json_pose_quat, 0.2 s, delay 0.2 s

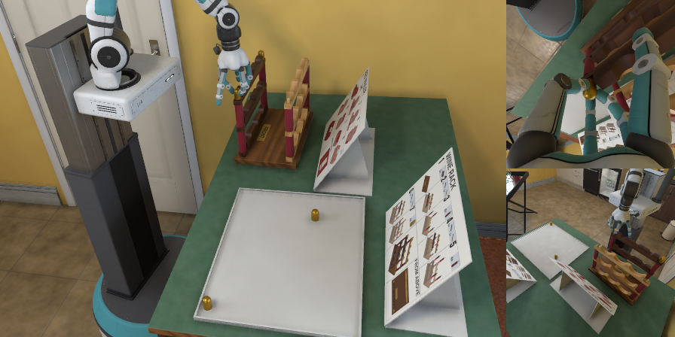R 387 191 288, 6 -3 -100, 100 6 6, 17, tips 0 -16 145, 92 -30 144, 9 13 146, -10 14 146, -91 -30 145. Base. Camera 1048 -1117 1043, -35 72 -60, 92 38 -7
{"arm": {"position": [0.387, 0.191, 0.288], "rotation": [0.030, 0.686, 0.726, 0.011], "gripper": 0.017, "thumb": [0.000, -0.016, 0.145], "index": [0.092, -0.030, 0.144], "middle": [0.009, 0.013, 0.146], "ring": [-0.010, 0.014, 0.146], "little": [-0.091, -0.030, 0.145]}, "base": [0.000, 0.000, 0.000]}

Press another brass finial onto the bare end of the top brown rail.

{"arm": {"position": [0.385, 0.189, 0.269], "rotation": [0.030, 0.686, 0.727, 0.010], "gripper": 0.002, "thumb": [0.000, 0.015, 0.121], "middle": [-0.008, -0.011, 0.125], "ring": [0.009, -0.012, 0.124]}}
